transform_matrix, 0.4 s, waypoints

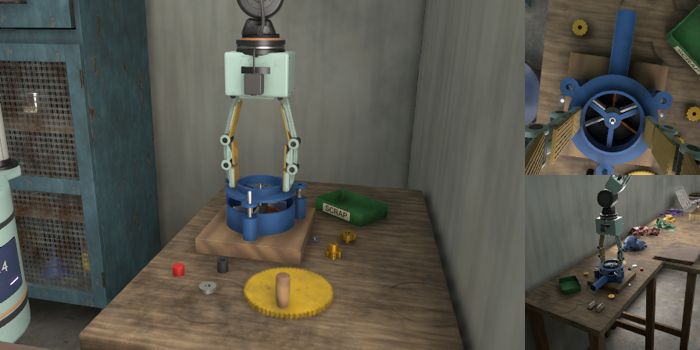R 670 130 126, 0 0 -100, 100 0 0, 95. Base. Camera 877 -734 407, -22 93 -30, 97 23 1
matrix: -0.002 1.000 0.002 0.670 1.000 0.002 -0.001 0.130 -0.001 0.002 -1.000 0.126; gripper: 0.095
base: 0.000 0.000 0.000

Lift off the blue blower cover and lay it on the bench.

matrix: -0.002 1.000 -0.002 0.673 1.000 0.002 -0.001 0.141 -0.001 -0.002 -1.000 0.179; gripper: 0.086
